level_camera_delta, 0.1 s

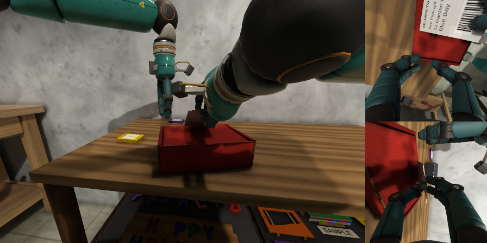R 52 50 313, -11 39 91, -5 -92 39, 0, tips 0 -7 144, 12 7 146, -12 6 146. L -48 62 363, 0 100 -2, 25 -2 -97, 22, tips 0 20 146, 12 -19 147, -12 -19 147. Base. Head 3 14. Camera 195, 0 25 97, 100 0 0

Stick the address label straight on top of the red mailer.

R501513493493500499500t500507497i500494498m500494497 L525502503502476501499t500500500i500500500m500500500 B500500500
